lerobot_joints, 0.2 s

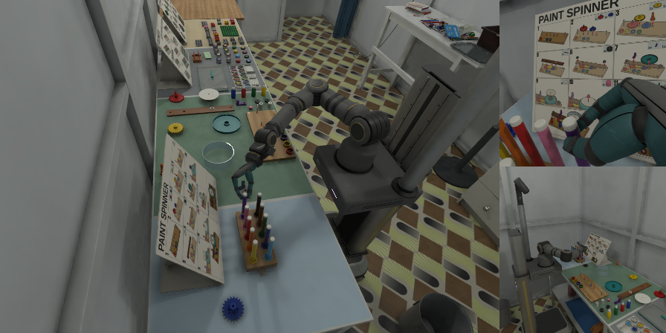R joints 76 91 80 118 -73 17 45, 508 108 149, -1 85 -53, 100 3 2, 2, tips 13 30 104, 13 51 105, 5 38 54. Torso joints 570. Base. Camera 631 604 858, -17 -65 -74, -98 20 5
{"j1.pos": 75.8, "j2.pos": 90.5, "j3.pos": 80.2, "j4.pos": 118.0, "j5.pos": -73.5, "j6.pos": 17.0, "j7.pos": 44.7, "grip.pos": 2, "thumb_x.pos": 12.7, "thumb_y.pos": 30.1, "thumb_z.pos": 103.9, "index_x.pos": 13.0, "index_y.pos": 51.1, "index_z.pos": 105.2, "middle_x.pos": 5.5, "middle_y.pos": 37.6, "middle_z.pos": 54.4, "t1.pos": 569.6, "forward.pos": 0.0, "left.pos": 0.0, "turn_left.pos": 0.0}

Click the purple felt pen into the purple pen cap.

{"j1.pos": 75.5, "j2.pos": 91.5, "j3.pos": 79.0, "j4.pos": 117.5, "j5.pos": -73.8, "j6.pos": 16.4, "j7.pos": 43.7, "grip.pos": 0, "thumb_x.pos": 14.0, "thumb_y.pos": 43.2, "thumb_z.pos": 99.2, "index_x.pos": 15.0, "index_y.pos": 38.4, "index_z.pos": 101.1, "middle_x.pos": 5.5, "middle_y.pos": 37.6, "middle_z.pos": 53.6, "t1.pos": 569.6, "forward.pos": 0.1, "left.pos": 0.0, "turn_left.pos": 0.0}
